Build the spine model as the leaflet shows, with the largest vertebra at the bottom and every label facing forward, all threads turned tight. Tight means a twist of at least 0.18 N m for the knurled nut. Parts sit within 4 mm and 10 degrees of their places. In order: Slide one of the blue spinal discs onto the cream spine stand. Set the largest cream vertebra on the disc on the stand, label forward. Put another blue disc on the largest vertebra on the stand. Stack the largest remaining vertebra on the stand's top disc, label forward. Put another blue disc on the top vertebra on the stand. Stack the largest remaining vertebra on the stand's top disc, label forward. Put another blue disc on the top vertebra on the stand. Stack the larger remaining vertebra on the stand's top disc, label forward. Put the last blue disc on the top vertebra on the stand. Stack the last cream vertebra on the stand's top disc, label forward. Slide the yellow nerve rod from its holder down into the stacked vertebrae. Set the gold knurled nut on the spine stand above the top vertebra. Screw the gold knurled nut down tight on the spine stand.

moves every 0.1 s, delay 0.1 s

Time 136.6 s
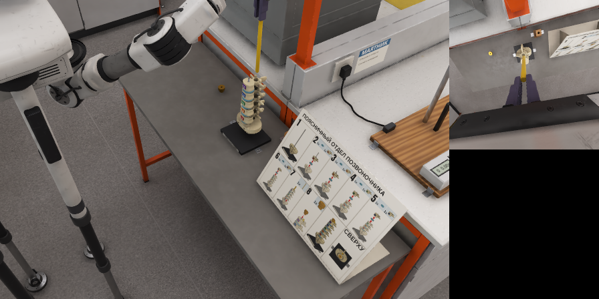C550 R528680521500600500553500415011e470661464

R500500500
hold
hold
hold
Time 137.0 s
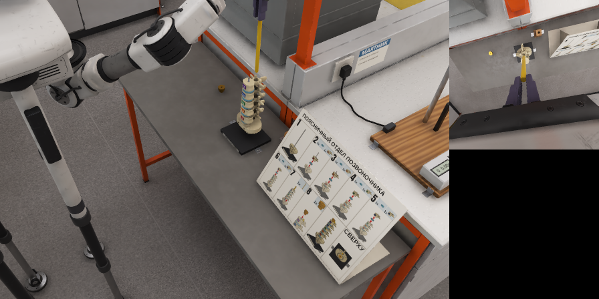C550 R528680521500600500553500415011e470661464

R501507501
R501513501
R501515501
R501513500
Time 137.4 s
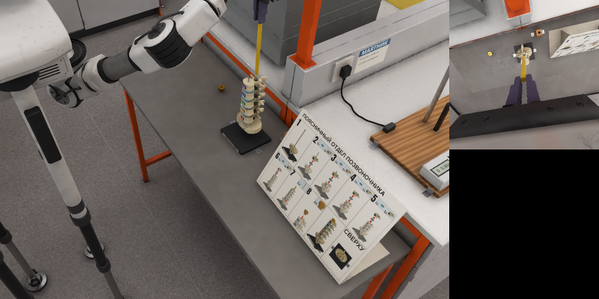C550 R528683521500600500553500415011e470662463

R500512500
R500512500
R500518500
R500525500
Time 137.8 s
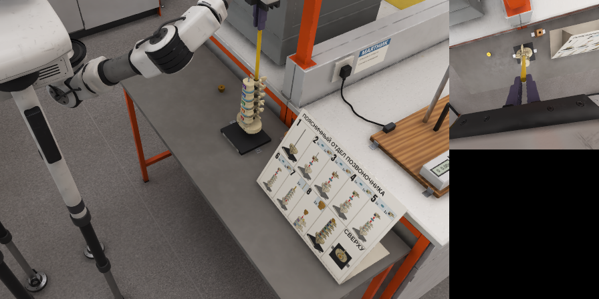C550 R528689521500600500553500415011e471664461

R499531500
R500532500
R500533499
R500533499
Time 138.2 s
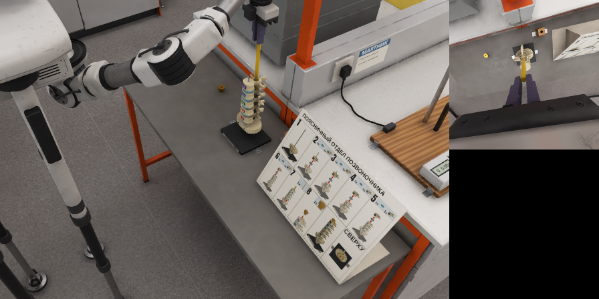C550 R528702521500600500553500415011e472669456

R499534500
R499533500
R500533500
R500532499
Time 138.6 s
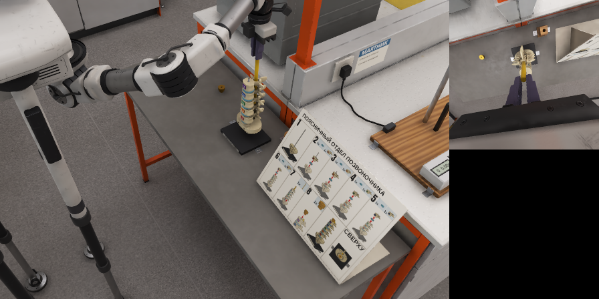C550 R528716521500600500553500415011e474675452

R500529500
R500524500
R500518500
R499514500
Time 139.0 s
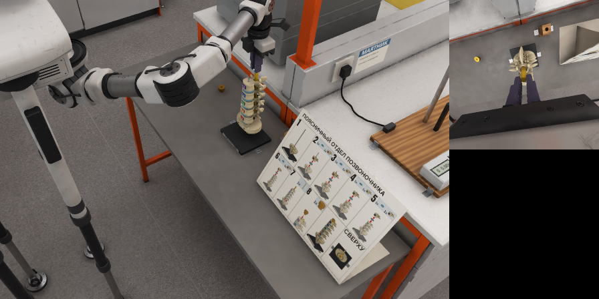C550 R528727521500600500553500415011e475681450

R500513500
R500512500
R500512499
R500511500
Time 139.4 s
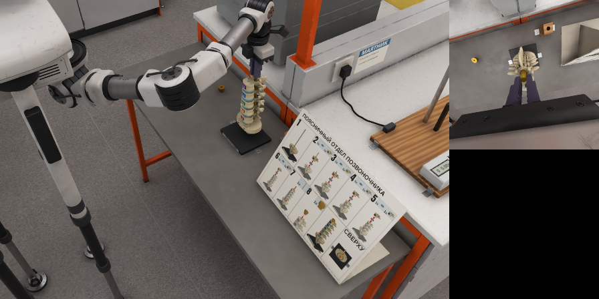C550 R528733521500600500553500415011e475684448

R500507500
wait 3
R500500500500500500506
hold
hold
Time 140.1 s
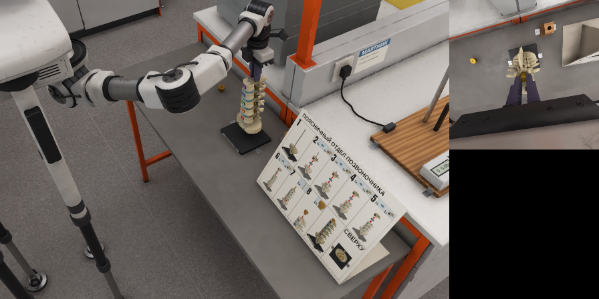C550 R528735521500600500553500415011e476685448

hold
hold
hold
hold
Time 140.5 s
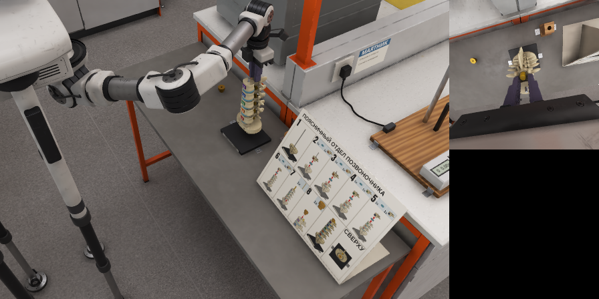C550 R528735521500600500553500415017e476685448

hold
R492489495
R482478489
R472469485
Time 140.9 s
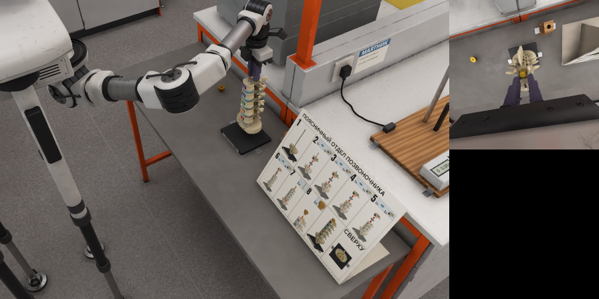C550 R526732519500600500553500415017e475684447

R467468488
R472477511
R481491537
R487507552500499501500
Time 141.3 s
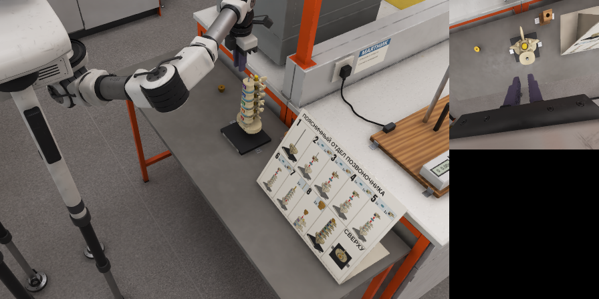C550 R514721520501600500553500415017e469677441

R489518552500499501529
R491529545
R492537539
R493542536
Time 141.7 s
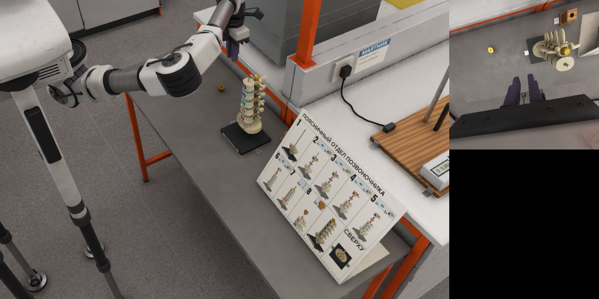C550 R509733542499600499553500415031e478680458

R493543535
R493543535
R493542534501499499500
R493543534
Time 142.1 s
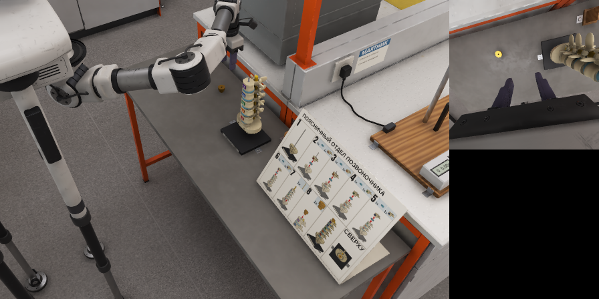C550 R506748555499600499553500415046e482686467

R493543534
R493543535
R493543535
R493543533500499500500
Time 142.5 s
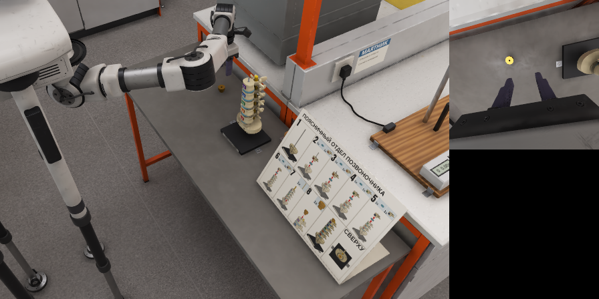C550 R503767569500600500554500416046e485695480

R494543529
R496538520
R498530509
R500516503
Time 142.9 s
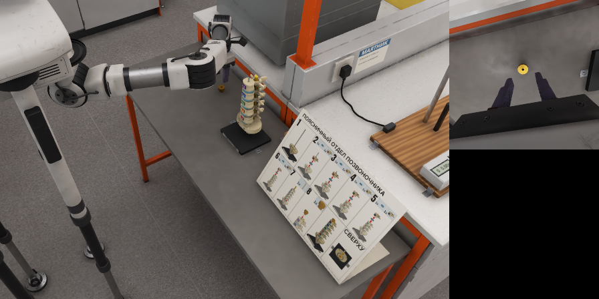C550 R501783579499600500555500416046e486705493

hold
hold
hold
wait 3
R500512500
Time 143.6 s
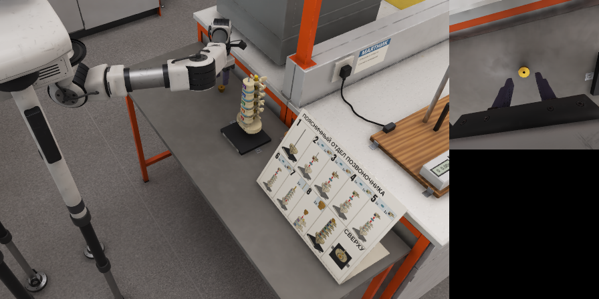C550 R501786580500600500555500416046e486707494

R501523500
R500526500
R500520500
R500512500
